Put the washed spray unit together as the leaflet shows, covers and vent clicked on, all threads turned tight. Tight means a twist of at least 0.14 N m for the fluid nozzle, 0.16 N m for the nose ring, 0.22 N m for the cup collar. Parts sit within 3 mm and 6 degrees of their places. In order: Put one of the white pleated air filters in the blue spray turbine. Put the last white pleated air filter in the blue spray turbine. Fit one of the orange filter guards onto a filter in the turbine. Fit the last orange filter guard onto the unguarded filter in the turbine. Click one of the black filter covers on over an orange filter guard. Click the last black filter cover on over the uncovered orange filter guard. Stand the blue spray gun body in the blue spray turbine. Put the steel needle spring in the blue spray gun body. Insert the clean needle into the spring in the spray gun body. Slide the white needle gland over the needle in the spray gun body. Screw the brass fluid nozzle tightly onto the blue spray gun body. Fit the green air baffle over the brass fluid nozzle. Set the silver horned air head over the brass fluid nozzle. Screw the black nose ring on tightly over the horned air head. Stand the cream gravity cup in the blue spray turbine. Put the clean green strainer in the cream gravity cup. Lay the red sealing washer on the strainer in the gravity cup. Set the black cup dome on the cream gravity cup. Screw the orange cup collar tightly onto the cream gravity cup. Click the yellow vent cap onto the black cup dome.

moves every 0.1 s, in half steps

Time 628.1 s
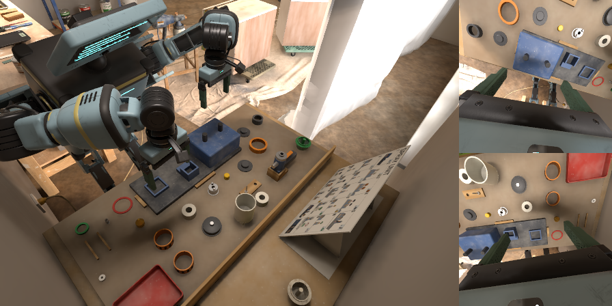C548 R468642358500600500438500422110e393601351 L497639438499600500439499421110e499602513

hold
B501501500
B502505499
B504509498
B506514497
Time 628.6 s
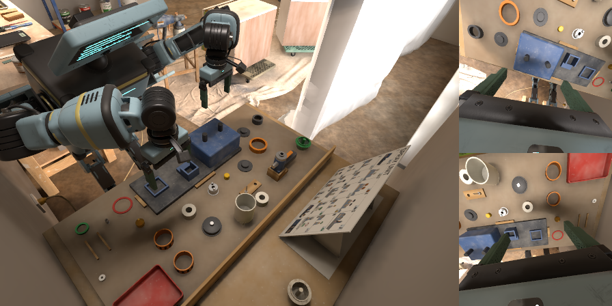C548 R470642358500600500438500422110e394601352 L498639439499600500439500421110e501602514

B507519497
B509523496
B511526495
B513529494
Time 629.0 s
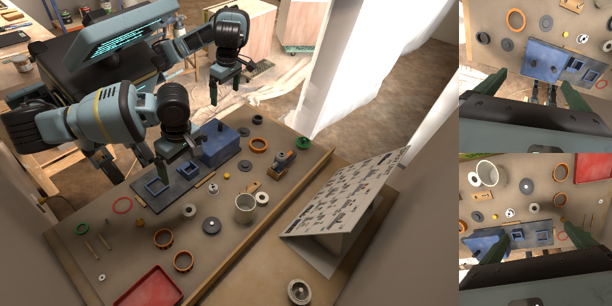C548 R477642362500600500437500422110e402601356 L507639443499600500438500422110e510602518

B514532493
B514534493
B515536493
B516537493
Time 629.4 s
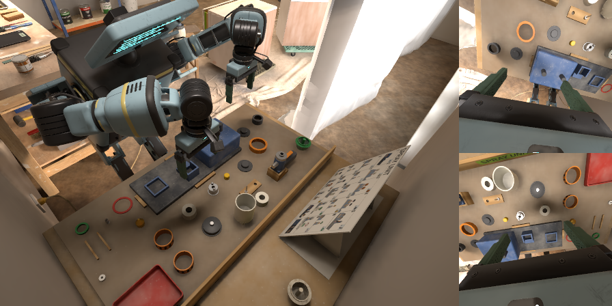C548 R489642368500600500435500424110e414601364 L520639447499600500436500423110e525602522

B516537493
B516538493
B515537493
B514535493
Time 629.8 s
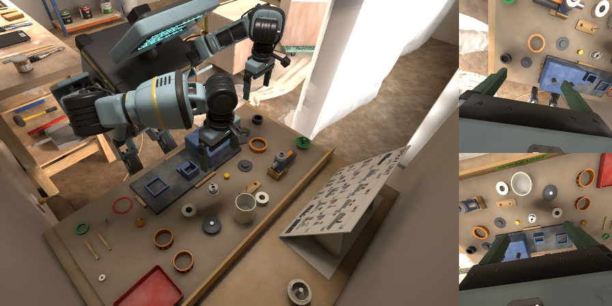C548 R503642374500600500434500425110e427601371 L535639453499600500434499425110e542602528

B514533493
B513531494
B512528494
B511525495
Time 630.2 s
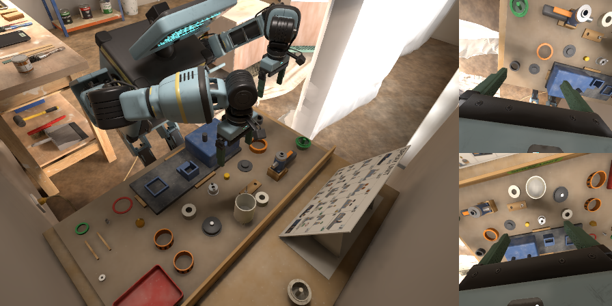C548 R514642379500600500432500426110e438601377 L548639457499600500433499426110e556602532

B509521496
B507517497
B505512497
B503508498
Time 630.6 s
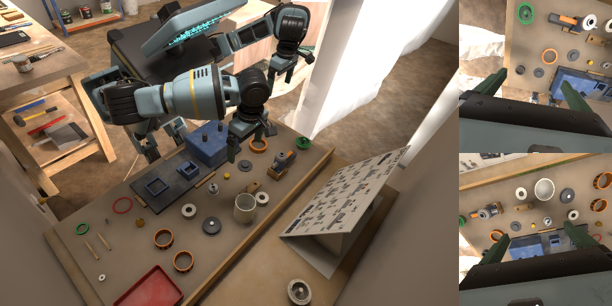C548 R520642381500600500431500427110e444601381 L555639459499600500432499427110e564602534

hold
hold
hold
hold
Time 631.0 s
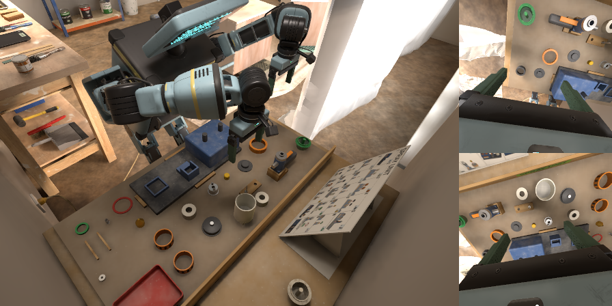C548 R520642381500600500431500427110e445601381 L556639459499600500432499427110e564602534

hold
hold
R485516495500500500496 L502516502500504500482
R469536487500500500490 L503536504500506500460
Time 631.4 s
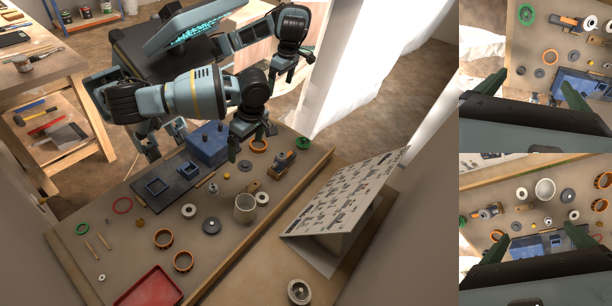C548 R519643381500600500431500427106e443602380 L556640460499600500431499427109e565603534

R451556478 L505550505500508498460
R440568474500500500492 L505554507500510498460
R431576470 L505548505500510500471
R429580470500500500492e428530460 L503532504500506500500
